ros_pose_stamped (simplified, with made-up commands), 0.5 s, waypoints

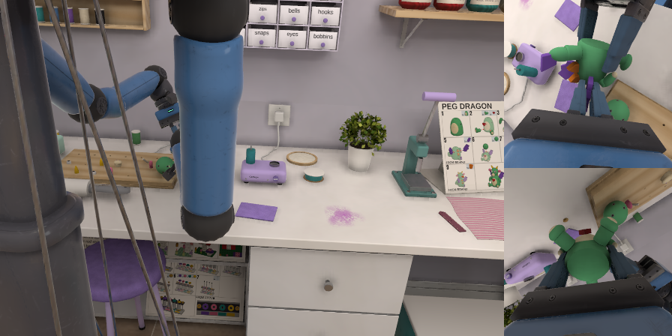R 560 15 116, 80 27 -54, -6 93 36, 71. L 615 57 135, -19 -51 -84, -55 76 -34, 13. Base. Camera -530 -437 626, 88 21 -42, 25 -97 4
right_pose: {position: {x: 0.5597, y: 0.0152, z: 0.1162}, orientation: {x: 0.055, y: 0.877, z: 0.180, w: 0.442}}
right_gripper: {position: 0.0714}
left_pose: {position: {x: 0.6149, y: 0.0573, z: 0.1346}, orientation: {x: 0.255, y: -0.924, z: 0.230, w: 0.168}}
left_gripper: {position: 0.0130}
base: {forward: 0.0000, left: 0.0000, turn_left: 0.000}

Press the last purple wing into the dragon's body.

right_pose: {position: {x: 0.5592, y: 0.0152, z: 0.1170}, orientation: {x: 0.055, y: 0.877, z: 0.179, w: 0.442}}
right_gripper: {position: 0.0615}
left_pose: {position: {x: 0.6201, y: 0.0639, z: 0.1403}, orientation: {x: 0.256, y: -0.924, z: 0.231, w: 0.167}}
left_gripper: {position: 0.0202}
base: {forward: -0.0001, left: -0.0001, turn_left: -0.001}
